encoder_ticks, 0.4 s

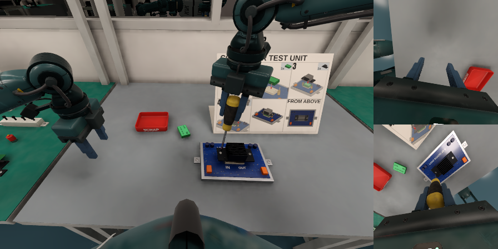R joints 136 28 -122 105 -52 75 91, 411 -111 1011, -1 0 -100, -51 -86 0, 29. L joints 78 61 -70 121 -89 101 -34, 384 250 918, 0 -1 -100, 100 -4 0, 56. Torso joints 317. Base. Head 0 43. Camera 112 0 1250, 73 0 -68, 0 -100 0
3590,2364,655,3247,1451,2902,3084,29,2941,2745,1257,3423,1031,3199,1665,56,317,0,0,2048,2048,2537

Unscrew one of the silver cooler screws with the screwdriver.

3633,2335,598,3244,1499,2869,3395,0,2941,2745,1257,3423,1031,3199,1665,56,317,0,0,2048,2048,2537
